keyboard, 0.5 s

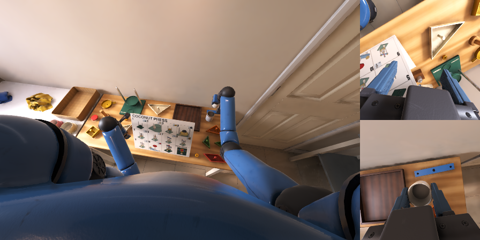R 270 705 551, 4 91 41, 99 1 -12, 46. L -366 707 326, -14 95 28, -67 -30 68, 94. Base. Camera 913, 0 87 50, 100 0 0

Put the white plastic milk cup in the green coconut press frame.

R> x7 B 0 24 0.0
